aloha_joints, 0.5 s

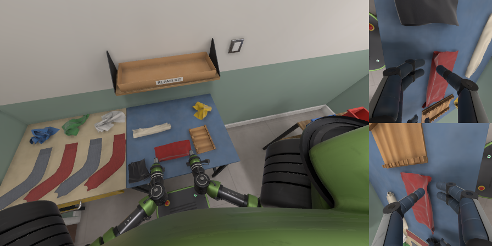R joints -52 -37 115 -73 -52 -91, 335 -117 834, 50 -1 -87, -87 2 -50, 22, tips 0 -20 146, 12 19 146, -12 19 146. L joints -58 -33 114 -72 -58 -90, 337 89 835, 50 -1 -87, 87 5 50, 22, tips 0 20 145, 12 -19 146, -12 -19 147. Torso joints 678. Base. Camera 97 -16 1669, 51 -12 -85, -23 -97 0
[-1.009, -0.580, 1.991, -1.256, -1.014, -1.567, 0.18, 0.000, 0.020, 0.145, 0.012, -0.019, 0.146, -0.012, -0.019, 0.147, -0.915, -0.641, 2.015, -1.276, -0.910, -1.585, 0.18, 0.000, -0.020, 0.146, 0.012, 0.019, 0.146, -0.012, 0.019, 0.146, 0.678, 0.000, 0.000, 0.000]

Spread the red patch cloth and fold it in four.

[-0.931, -0.545, 2.008, -1.138, -0.969, -1.706, 0.28, 0.000, 0.027, 0.145, 0.012, -0.026, 0.146, -0.012, -0.026, 0.147, -0.831, -0.601, 2.034, -1.137, -0.860, -1.747, 0.28, 0.000, -0.027, 0.146, 0.012, 0.026, 0.146, -0.012, 0.026, 0.146, 0.678, 0.000, 0.000, 0.000]
